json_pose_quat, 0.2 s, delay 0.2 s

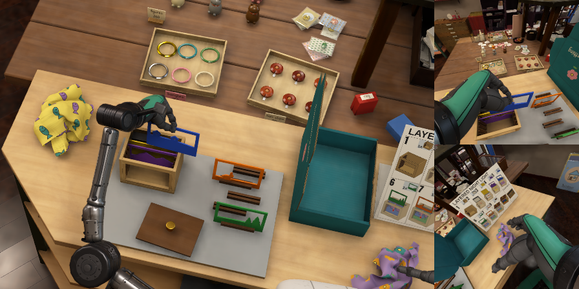R 418 -142 299, 42 63 -65, 62 -73 -31, 96, tips 15 -12 123, 21 106 124, 4 106 125, -13 107 122, -28 104 102. L 515 526 250, 18 -51 -84, -95 -32 -1, 0, tips 15 -40 124, 16 -54 126, 6 -44 66, -10 -41 59, -21 -41 53. Base. Camera -384 110 1694, 52 17 -84, 43 -90 9
{"right": {"position": [0.418, -0.142, 0.299], "rotation": [0.269, -0.872, -0.254, -0.319], "gripper": 0.096, "thumb": [0.015, -0.012, 0.123], "index": [0.021, 0.106, 0.124], "middle": [0.004, 0.106, 0.125], "ring": [-0.013, 0.107, 0.122], "little": [-0.028, 0.104, 0.102]}, "left": {"position": [0.515, 0.526, 0.250], "rotation": [0.160, 0.780, -0.559, 0.230], "gripper": 0.000, "thumb": [0.015, -0.040, 0.124], "index": [0.016, -0.054, 0.126], "middle": [0.006, -0.044, 0.066], "ring": [-0.010, -0.041, 0.059], "little": [-0.021, -0.041, 0.053]}, "base": [0.000, 0.000, 0.000]}

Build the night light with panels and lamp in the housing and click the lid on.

{"left": {"position": [0.490, 0.566, 0.247], "rotation": [0.159, 0.781, -0.563, 0.220], "thumb": [0.016, -0.047, 0.122], "index": [0.017, -0.048, 0.123], "ring": [-0.010, -0.042, 0.059], "little": [-0.021, -0.040, 0.054]}}
